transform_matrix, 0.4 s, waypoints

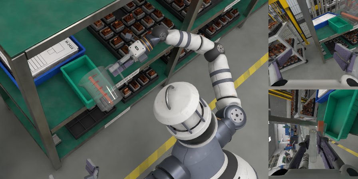R 561 15 740, 12 90 -41, 13 -43 -89, 20. L 353 386 727, 91 -10 -40, -24 -92 -31, 120. Camera 95 493 1737, 30 -41 -86, -67 -73 12
right matrix: 0.984 0.129 0.124 0.561 -0.058 -0.427 0.902 0.015 0.170 -0.895 -0.413 0.740; gripper: 0.020
left matrix: 0.338 -0.242 0.909 0.353 -0.380 -0.919 -0.103 0.386 0.861 -0.311 -0.403 0.727; gripper: 0.120

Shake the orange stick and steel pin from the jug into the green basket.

right matrix: 0.984 0.126 0.125 0.561 -0.061 -0.419 0.906 0.015 0.166 -0.899 -0.405 0.741; gripper: 0.000
left matrix: 0.340 -0.243 0.909 0.354 -0.380 -0.919 -0.104 0.385 0.860 -0.310 -0.405 0.727
